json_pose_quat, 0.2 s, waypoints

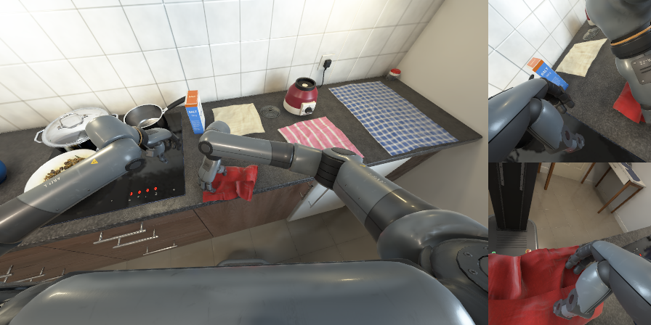R 449 94 926, 18 -16 -97, -73 65 -24, 61, tips 17 8 124, 27 85 125, 6 85 124, -16 85 121. L 503 252 1046, 1 0 -100, -94 33 -1, 50, tips 16 -14 124, 27 -80 125, 6 -81 125, -16 -80 121. Base. Head -2 55. Camera 122 -2 1520, 57 -2 -82, -3 -100 0
{"right": {"position": [0.449, 0.094, 0.926], "rotation": [0.047, -0.406, 0.906, -0.111], "gripper": 0.061, "thumb": [0.017, 0.008, 0.124], "index": [0.027, 0.085, 0.125], "middle": [0.006, 0.085, 0.124], "ring": [-0.016, 0.085, 0.121]}, "left": {"position": [0.503, 0.252, 1.046], "rotation": [0.004, -0.578, 0.816, -0.003], "gripper": 0.050, "thumb": [0.016, -0.014, 0.124], "index": [0.027, -0.080, 0.125], "middle": [0.006, -0.081, 0.125], "ring": [-0.016, -0.080, 0.121]}, "base": [0.000, 0.000, 0.000], "head": [-0.033, 0.961]}

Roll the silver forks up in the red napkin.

{"right": {"position": [0.450, 0.092, 0.930], "rotation": [0.046, -0.398, 0.909, -0.111], "thumb": [0.017, 0.008, 0.123], "index": [0.027, 0.087, 0.125], "ring": [-0.017, 0.086, 0.121]}, "left": {"index": [0.026, -0.080, 0.125], "ring": [-0.015, -0.080, 0.121]}}
